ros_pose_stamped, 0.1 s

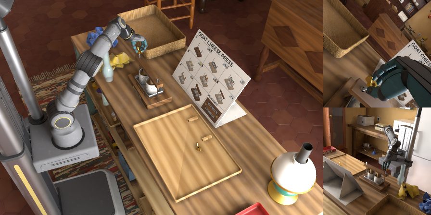R 487 322 994, 0 0 -100, 99 13 0, 12, tips 13 26 104, 18 50 105, 4 51 105. Camera 149 -1021 2084, 22 63 -74, 95 -32 1
pose: {position: {x: 0.4875, y: 0.3220, z: 0.9935}, orientation: {x: 0.660, y: 0.751, z: -0.001, w: 0.002}}
gripper: {position: 0.0119}
thumb: {thumb_x: 0.0130, thumb_y: 0.0259, thumb_z: 0.1042}
index: {index_x: 0.0184, index_y: 0.0499, index_z: 0.1051}
middle: {middle_x: 0.0036, middle_y: 0.0508, middle_z: 0.1050}

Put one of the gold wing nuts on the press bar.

pose: {position: {x: 0.4879, y: 0.3218, z: 0.9874}, orientation: {x: 0.677, y: 0.736, z: 0.003, w: 0.001}}
gripper: {position: 0.0000}
thumb: {thumb_x: 0.0160, thumb_y: 0.0399, thumb_z: 0.1002}
index: {index_x: 0.0175, index_y: 0.0413, index_z: 0.1021}
middle: {middle_x: 0.0038, middle_y: 0.0458, middle_z: 0.1030}
